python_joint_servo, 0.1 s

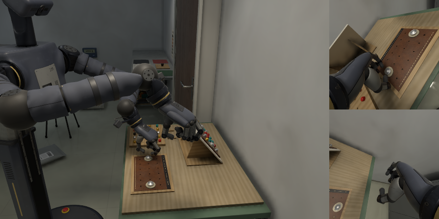R joints 92 37 -83 75 -114 70 -140, 701 -221 254, 0 0 -100, 100 0 0, 28, tips 16 17 107, 16 77 108, 6 43 74, -10 40 66, -21 39 59. L joints 63 24 -85 103 29 -77 74, 530 13 37, 0 0 -100, -99 15 0, 15, tips 18 -25 106, 18 -68 108, 7 -43 67, -10 -41 59, -22 -41 54. Torso joints 737. Base. Camera 782 -857 625, -19 90 -39, 98 21 1
right.servo_j([1.610, 0.651, -1.440, 1.317, -1.984, 1.225, -2.438])
right.gripper.move(0.028)
right.move_thumb(0.016, 0.017, 0.107)
right.move_index(0.016, 0.077, 0.108)
right.move_middle(0.006, 0.043, 0.074)
right.move_ring(-0.010, 0.040, 0.066)
right.move_little(-0.021, 0.039, 0.059)
left.servo_j([1.095, 0.423, -1.492, 1.795, 0.503, -1.339, 1.289])
left.gripper.move(0.015)
left.move_thumb(0.018, -0.025, 0.106)
left.move_index(0.018, -0.068, 0.108)
left.move_middle(0.007, -0.043, 0.067)
left.move_ring(-0.010, -0.041, 0.059)
left.move_little(-0.022, -0.041, 0.054)
torso.move(0.737)
base.move(0.000, 0.000, 0.000)

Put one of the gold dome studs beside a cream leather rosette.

right.servo_j([1.610, 0.651, -1.440, 1.318, -1.985, 1.225, -2.437])
right.move_thumb(0.016, 0.017, 0.106)
right.move_little(-0.021, 0.039, 0.058)
left.servo_j([1.094, 0.477, -1.483, 1.877, 0.508, -1.367, 1.296])
left.gripper.move(0.011)
left.move_thumb(0.018, -0.027, 0.107)
left.move_index(0.018, -0.065, 0.108)
left.move_middle(0.007, -0.043, 0.074)
left.move_ring(-0.010, -0.040, 0.066)
left.move_little(-0.021, -0.039, 0.059)
